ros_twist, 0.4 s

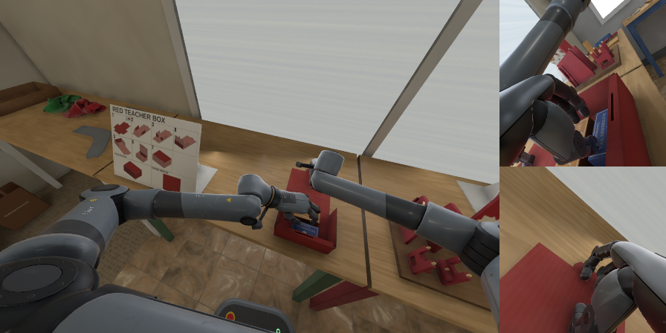R 654 -158 0, 1 0 -100, 99 -16 1, 20, tips 17 21 107, 26 71 108, 6 44 75, -13 40 67. L 412 -107 52, 6 -42 -90, -13 89 -43, 30, tips 19 -26 123, 26 -73 125, 6 -73 125, -13 -40 67. Base. Head 11 46. Camera 125 16 565, 69 14 -71, 20 -98 0

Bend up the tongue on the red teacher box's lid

right_twist: {linear: {x: 0.083, y: 0.020, z: -0.001}, angular: {x: 0.00, y: -0.01, z: -0.02}}
right_gripper: {position: 0.021}
right_thumb: {thumb_x: 0.000, thumb_y: 0.000, thumb_z: 0.000}
right_index: {index_x: 0.001, index_y: 0.003, index_z: 0.000}
right_middle: {middle_x: 0.000, middle_y: 0.000, middle_z: 0.000}
right_ring: {ring_x: 0.000, ring_y: 0.000, ring_z: 0.000}
left_twist: {linear: {x: 0.083, y: 0.020, z: -0.002}, angular: {x: 0.00, y: 0.00, z: 0.00}}
left_gripper: {position: 0.039}
left_thumb: {thumb_x: -0.005, thumb_y: 0.011, thumb_z: -0.001}
left_index: {index_x: 0.000, index_y: 0.000, index_z: 0.000}
left_middle: {middle_x: 0.000, middle_y: 0.000, middle_z: 0.000}
left_ring: {ring_x: 0.000, ring_y: 0.000, ring_z: 0.000}
cmd_vel: {linear: {x: 0.000, y: 0.000}, angular: {z: 0.000}}
head: {pan: 0.00, tilt: 0.00}
